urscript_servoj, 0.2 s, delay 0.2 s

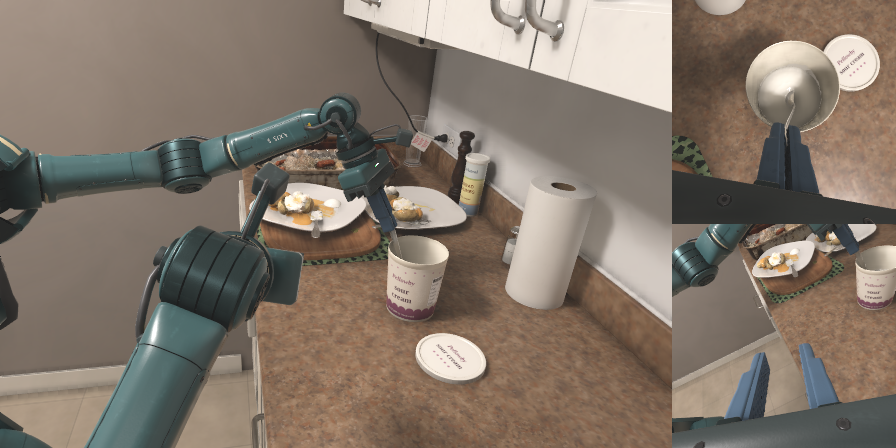R joints 67 45 -38 110 -73 69 -13, 454 -76 1158, 18 86 -47, 97 -25 -9, 30. L joints 86 19 -50 49 -117 87 -17, 699 180 1074, 42 -24 -88, -61 -78 -8, 2. Torso joints 371. Camera 433 -560 1447, 20 88 -44, 98 -20 5
servoj([1.1745, 0.7874, -0.6682, 1.9122, -1.2808, 1.2118, -0.2351]) # right
rq_move(186) # right
servoj([1.5008, 0.3264, -0.8704, 0.8482, -2.0428, 1.5125, -0.2977]) # left
rq_move(250) # left
set_torso([0.371])

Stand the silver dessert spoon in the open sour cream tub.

servoj([1.1746, 0.7876, -0.6679, 1.9132, -1.2809, 1.2116, -0.2344]) # right
servoj([1.5155, 0.3001, -0.8795, 0.7945, -2.0442, 1.5146, -0.3151]) # left
rq_move(173) # left
